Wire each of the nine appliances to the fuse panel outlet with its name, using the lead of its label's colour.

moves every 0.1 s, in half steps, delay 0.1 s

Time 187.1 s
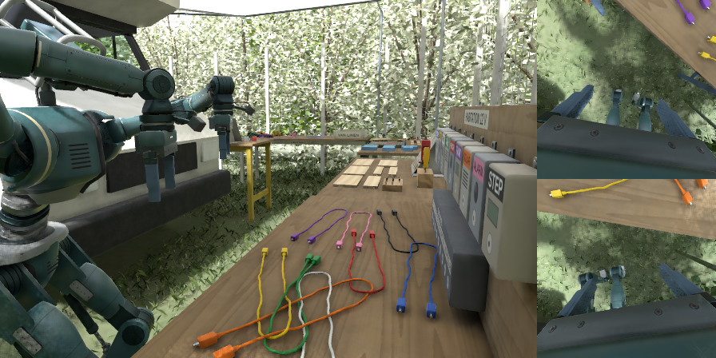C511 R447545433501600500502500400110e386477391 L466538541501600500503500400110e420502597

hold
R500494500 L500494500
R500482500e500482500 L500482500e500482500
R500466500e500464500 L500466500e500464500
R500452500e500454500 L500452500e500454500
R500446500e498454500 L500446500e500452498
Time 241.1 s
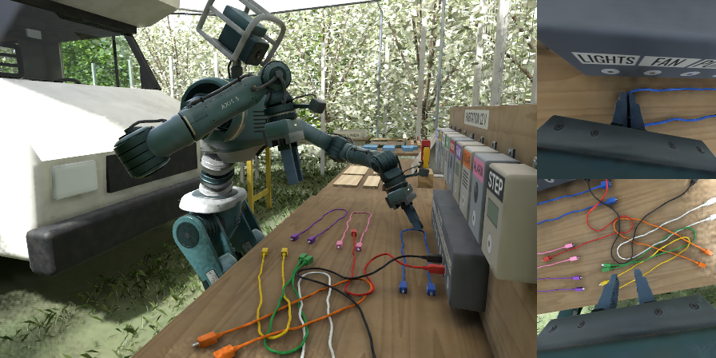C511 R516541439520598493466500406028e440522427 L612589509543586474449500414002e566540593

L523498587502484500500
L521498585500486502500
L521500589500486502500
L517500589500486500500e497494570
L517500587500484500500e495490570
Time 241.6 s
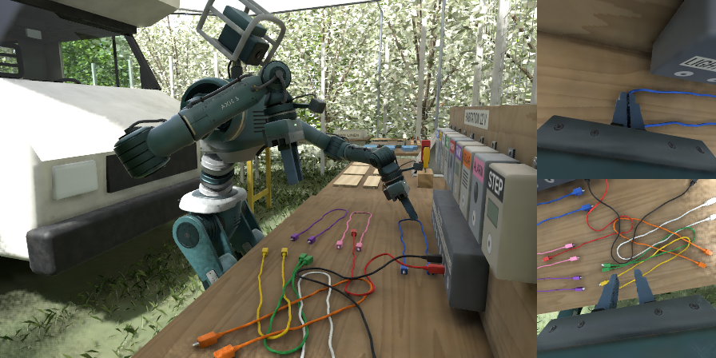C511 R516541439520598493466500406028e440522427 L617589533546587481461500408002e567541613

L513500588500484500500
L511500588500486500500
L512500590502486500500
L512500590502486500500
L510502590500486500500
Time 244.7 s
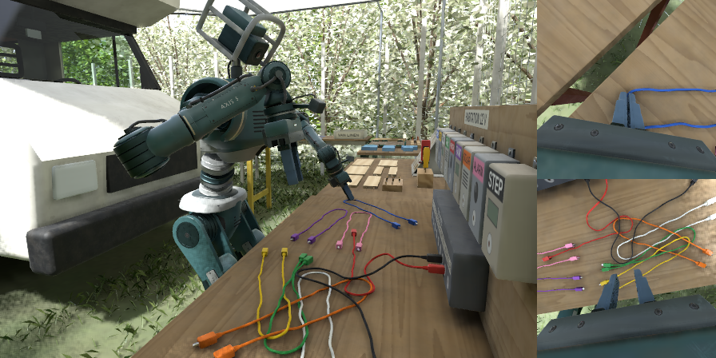C511 R516541439520598493466500406028e440522427 L585593618550586510519500402006e533515676

L500506506500500502535
hold
hold
hold
L500504508
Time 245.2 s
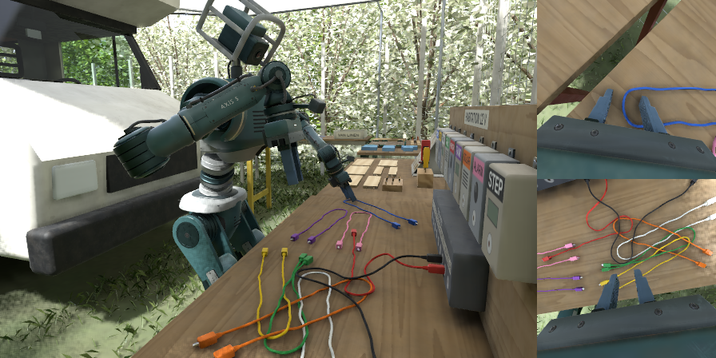C511 R516541439520598493466500406028e440522427 L585593617549587509519499402050e533515676

L500492506
L502474504
L502452500
L500442500
L502452500
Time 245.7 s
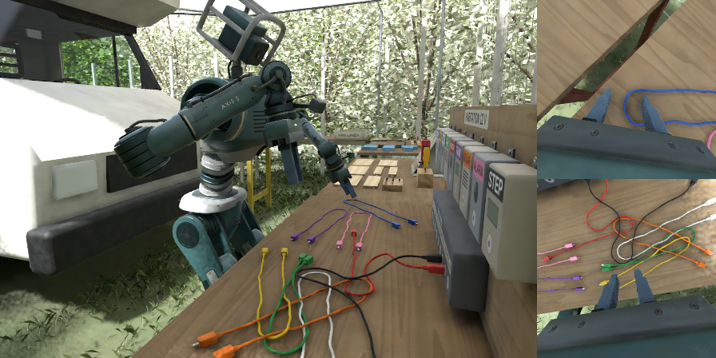C511 R516541439520598493466500406028e440522427 L585588618549587509519500402050e532512677

L502470500
L500486500
hold
hold
hold
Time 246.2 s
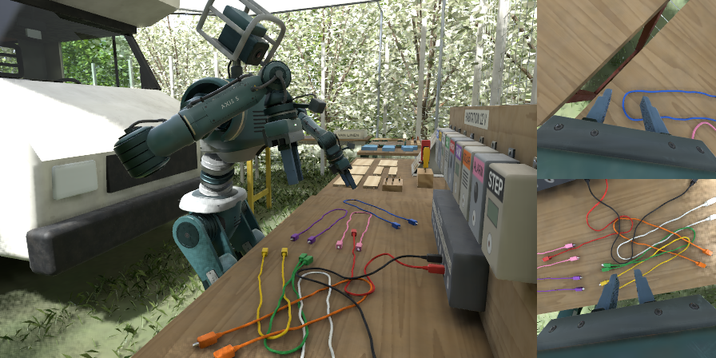C511 R516541439520598493466500406028e440522427 L585580618549587509519500402050e530508678

hold
L505496476500510500478
L510490450500522500500
L517482421500532500500
L520478401500542500500e547548466
L522478391500546498500
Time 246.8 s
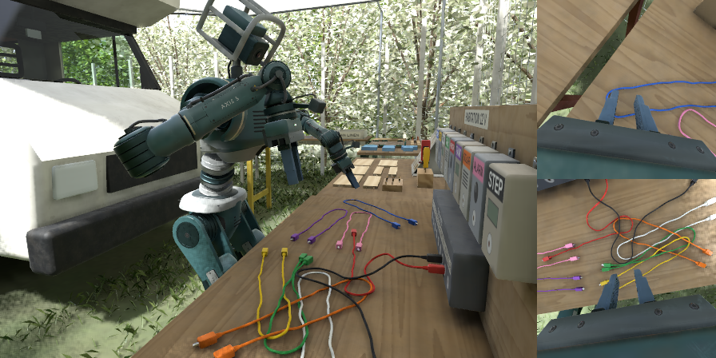C511 R516541439520598493466500406028e440522427 L588578605550587500501500400028e534514675

L520476389500548498500
L518476391500548500500
L520476389498548500500
L520478391498546500500
L518476391500546500500
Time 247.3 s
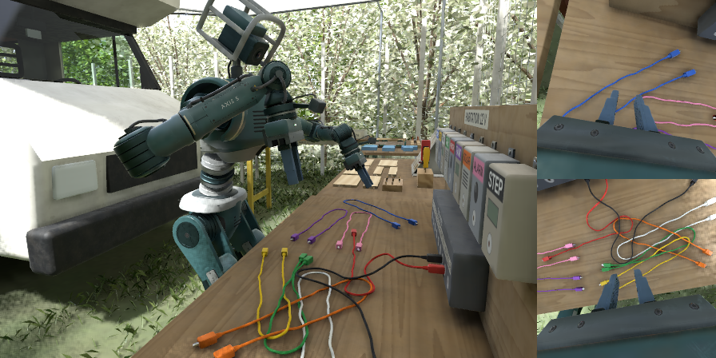C511 R516541439520598493466500406028e440522427 L594571572544587476453500412028e552528658

L518476391500548500500e553512428
L518476391500548500500e551504426
L516478391498548498500
L516482393498548498500
L516498395500546500500
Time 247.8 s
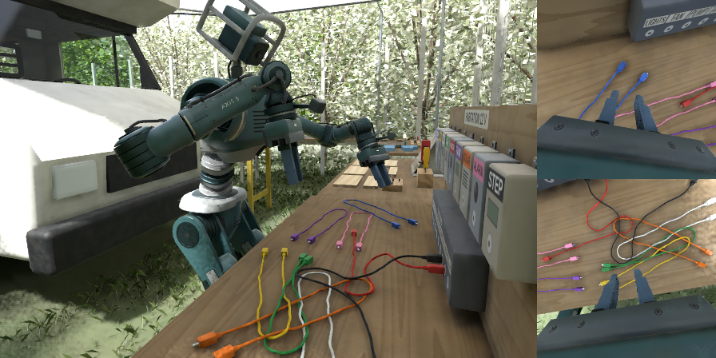C511 R516541439520598493466500406028e440522427 L598565545531587461422500438028e564530641

L514520401500546500500
L507552428498544500500
L502572460498540500500
L499566484500530498500
L498546496500520498500
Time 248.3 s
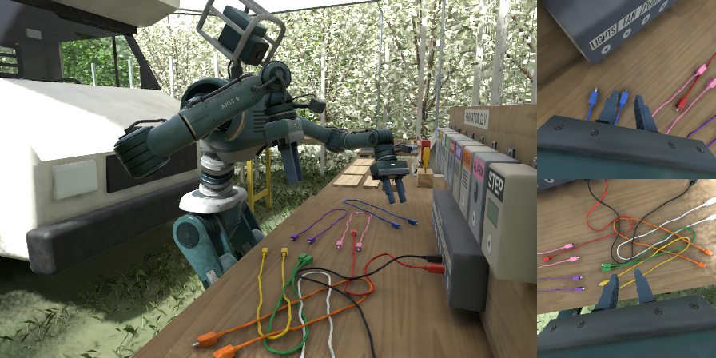C511 R516541439520598493466500406028e440522427 L601576526513587452404499473028e569534623

L498524502500510500500
hold
hold
L500500500
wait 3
L498536500500502500500
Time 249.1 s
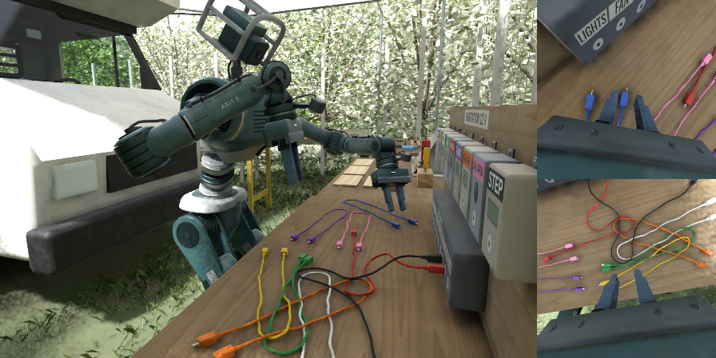C511 R516541439520598493466500406028e440522427 L601581526510587451402500480028e568536622

L498570498500504500500
L498572498
L498550498
L498526500
hold
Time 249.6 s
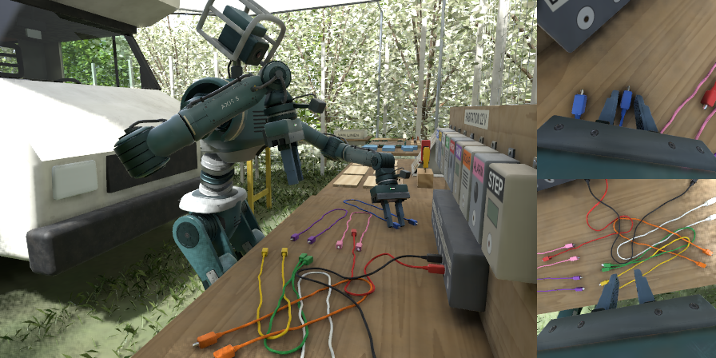C511 R516541439520598493466500406028e440522427 L601593525509587451402500482028e565542621

L500512502500500502472
hold
hold
hold
hold
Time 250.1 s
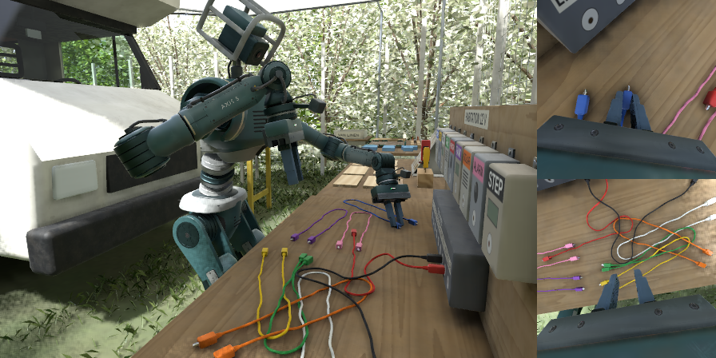C511 R516541439520598493466500406028e440522427 L602593526510586450402501481014e565542621

hold
hold
hold
L492512498502502502514
hold
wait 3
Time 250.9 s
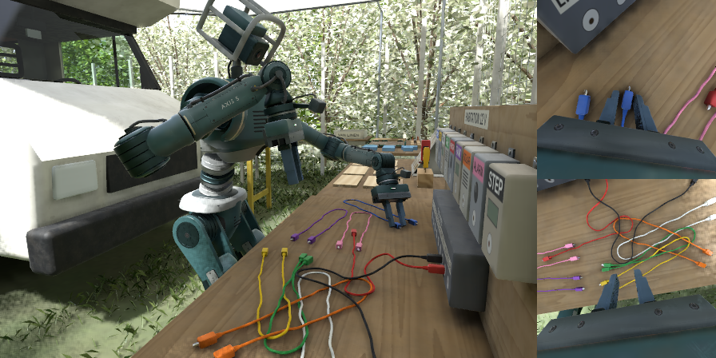C511 R516541439520598493466500406028e440522427 L602593526510586450402501482027e565542621

L490512498
L492510500
L492504504e502494504
L492502506
L496504510
L500504508
hold
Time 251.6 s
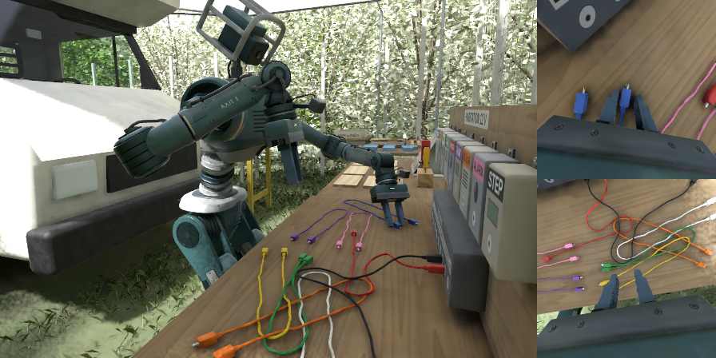C511 R516541439520598493466500406028e440522427 L601593527509586450402500482028e565541622

hold
L500504504502498502472
hold
hold
hold
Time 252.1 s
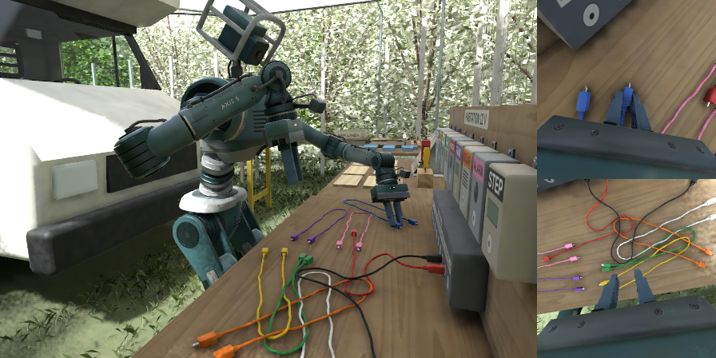C511 R516541439520598493466500406028e440522427 L601593527510586451402500482015e565541622

hold
hold
L498484500500498500500
L498460500500492500500
L502436494500480500500
L501428486500468500500
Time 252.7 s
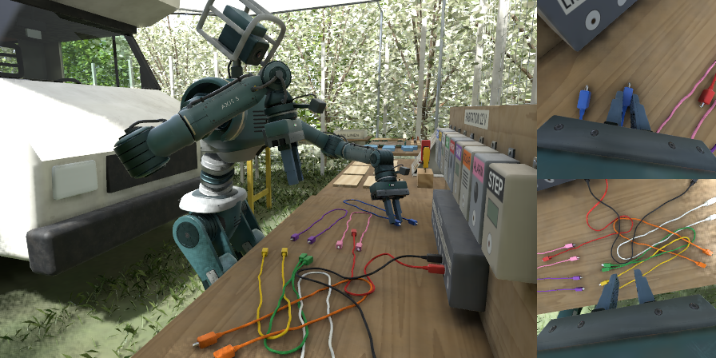C511 R516541439520598493466500406028e440522427 L601590527511586451402500479014e566540623

L497430472500464500500
L490440456500462500500
L484458443500462500500
L481472433500462500500
L481486429500462500500e503498414
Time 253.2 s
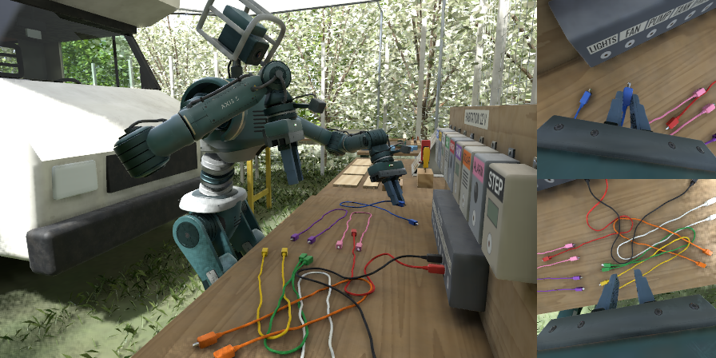C511 R516541439520598493466500406028e440522427 L599573518526586457414500448014e569536614

L481494429500462500500e496498410
L479500429500462500500e488500408
L481504427500462500500e482498405
L487510428500462500500
L495518432500462500500
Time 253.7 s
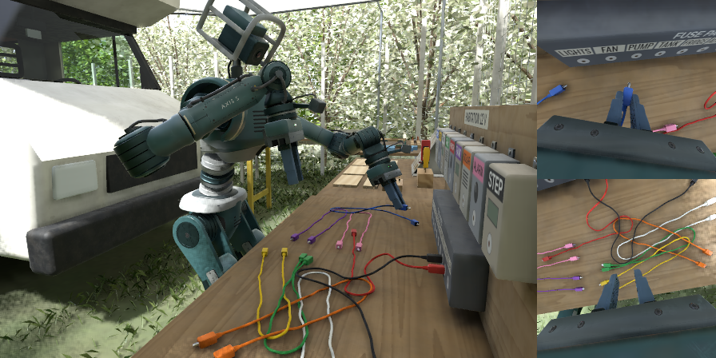C511 R516541439520598493466500406028e440522427 L594572498539587469438500421014e567536589

L510530444500464500500
L520538455498468498500
L525536475498480498500
L522528489500490500500
L514516497
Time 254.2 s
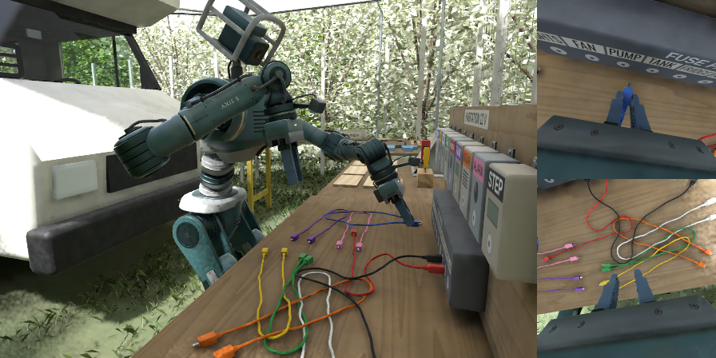C511 R516541439520598493466500406028e440522427 L597579485547586482464500407014e559535568

hold
hold
hold
hold
L506498504
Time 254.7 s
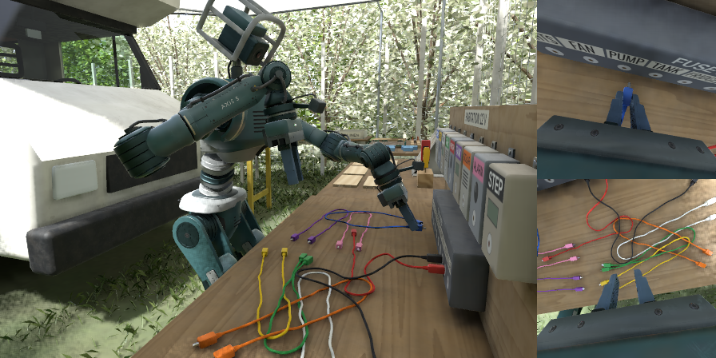C511 R516541439520598493466500406028e440522427 L599581484547586483466500406014e558535567

L514496507
L520492507498500498500
L522492507
L520496503
L518502499
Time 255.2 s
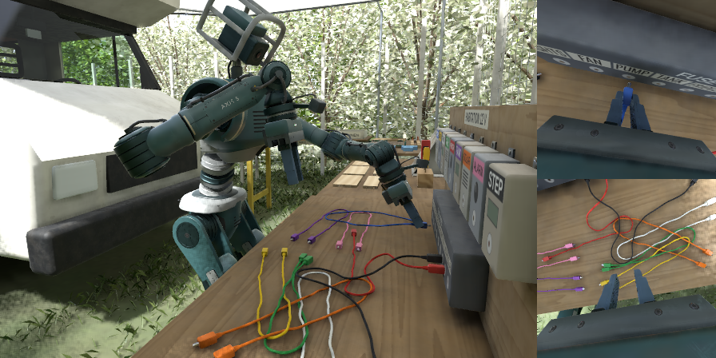C511 R516541439520598493466500406028e440522427 L603580486548586482466500406014e559534569

L516504495
L516504495
L516504495
L516504493
L514504495
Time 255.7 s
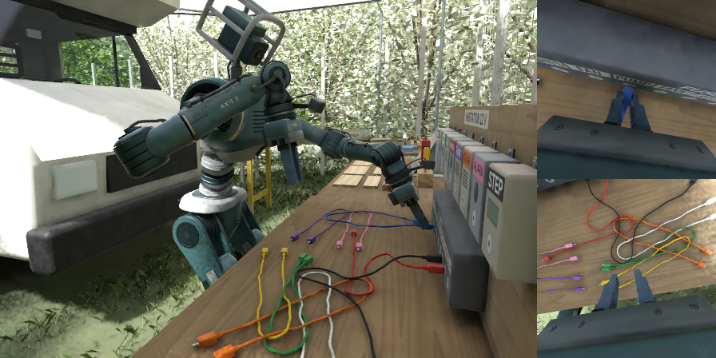C511 R516541439520598493466500406028e440522427 L606581485547586483466500406014e558533566

hold
hold
L516504493498500494500
L518504493496500490500
L518506493496500488500
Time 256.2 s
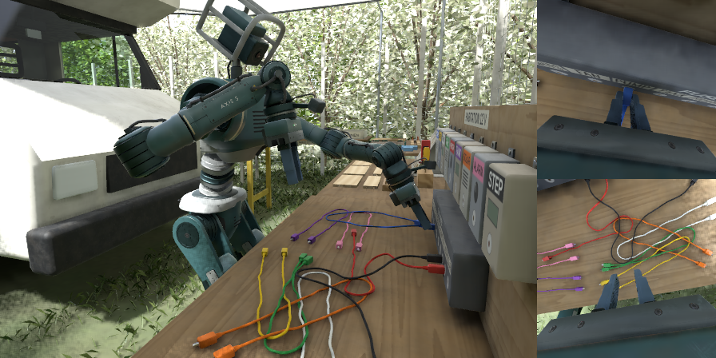C511 R516541439520598493466500406028e440522427 L608581485549585483466500406014e558533566

L522506491496500488500
L522504491496500494500
L522504491498500500500
L522502491500500504500
L522502491502502506500
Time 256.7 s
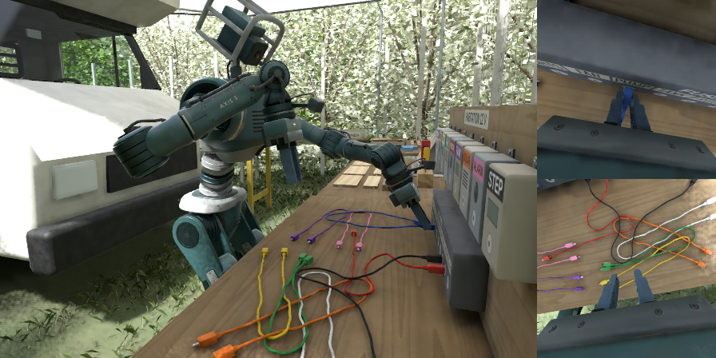C511 R515541439520598493466500406028e440522427 L608581485549585483467501406014e558533566

L522502491500502504500
hold
hold
L508502496
L498502500
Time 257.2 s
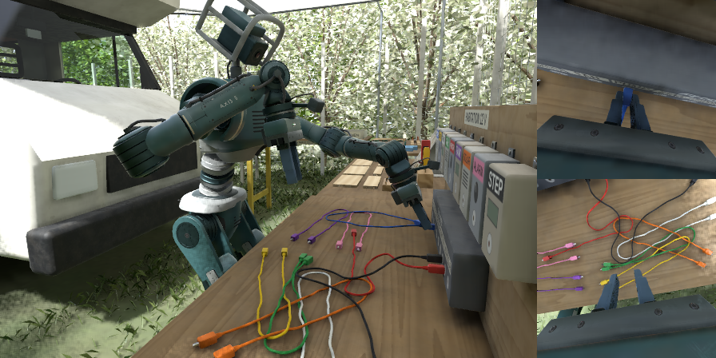C511 R515541439520598493466500406028e440522427 L608581485545588485466501406014e557531563

L496500500
L496500500
hold
hold
L498500500500500500514
hold
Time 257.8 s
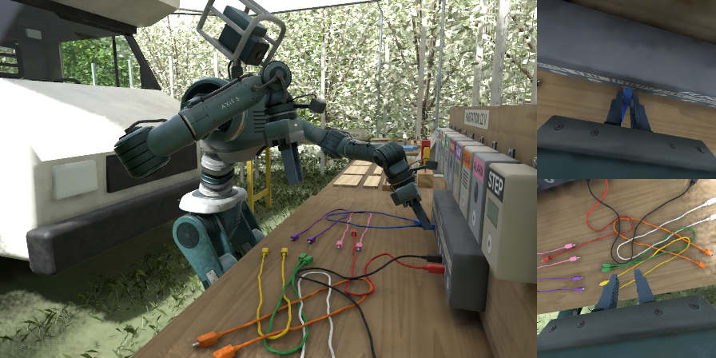C511 R516541439520598493466500406028e440522427 L608581485547587483466500406014e558532565

hold
hold
hold
hold
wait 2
Re508512502
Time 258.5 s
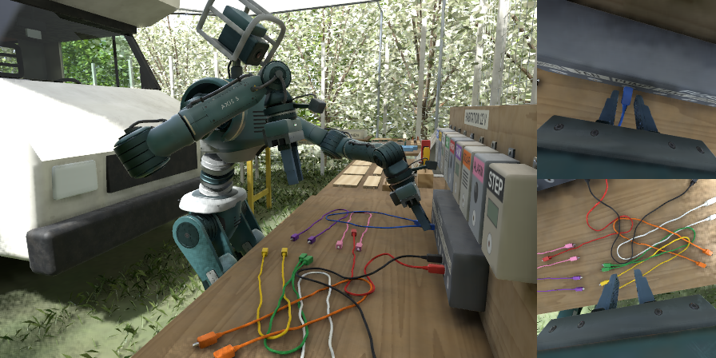C511 R516541439520598493466500406028e440522427 L607581485547587483466500406028e558533565

Re514524503
R502502502500502500500e516528503 L500498500
R512508510500510498500e522518501 L488484504
R525516521498520496500e520496493 L472466511e517496521
R533522531498528494500e520472487 L464456513e519494525
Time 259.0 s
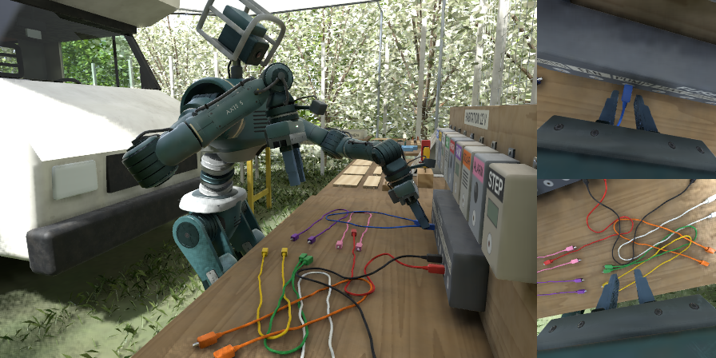C511 R518542441520598492461500408028e444527427 L605578486547587483466500406028e558533566

R535524533498532494500 L463450515500500502500
R535524531498532494500 L461450516502500504500
R541530536496538494500 L461448532502500506500
R552538546496544492500e603564514 L462446556502500506500
R560538554494548492500e611554518 L471454579502500506500
